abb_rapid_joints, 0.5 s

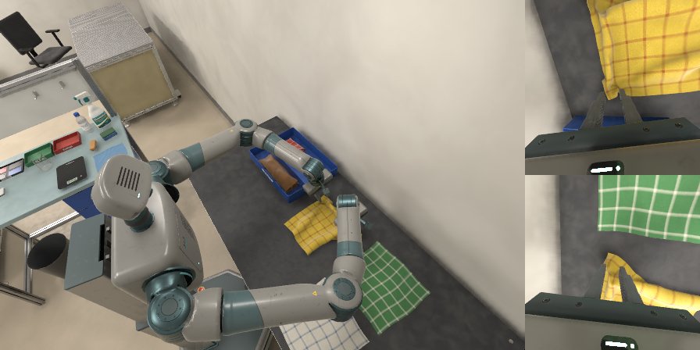R joints 79 18 -93 76 70 -72 -38, 746 -59 56, 25 4 -97, -95 -17 -25, 31. L joints 79 28 -93 88 66 -78 -15, 711 143 58, 24 5 -97, -95 -18 -24, 34. Torso joints 750. Base. Camera 320 -497 1150, 12 63 -77, 93 -35 -13
T_ROB_R: MoveAbsJ [79.3,17.9,-93.2,76.4,69.8,-71.9,-38.2], vmax, fine, tool0;
T_ROB_R: g_MoveTo 30.9;
T_ROB_L: MoveAbsJ [78.7,27.5,-92.9,88.3,66.1,-77.6,-15.2], vmax, fine, tool0;
T_ROB_L: g_MoveTo 33.6;
Set_torso [750.4];
Set_base [0.0,0.0,0.0];

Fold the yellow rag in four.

T_ROB_R: MoveAbsJ [81.7,23.3,-91.7,90.2,78.7,-82.6,-32.6], vmax, fine, tool0;
T_ROB_R: g_MoveTo 33.9;
T_ROB_L: MoveAbsJ [80.0,31.9,-89.7,101.0,76.4,-86.3,-4.8], vmax, fine, tool0;
Set_torso [751.5];
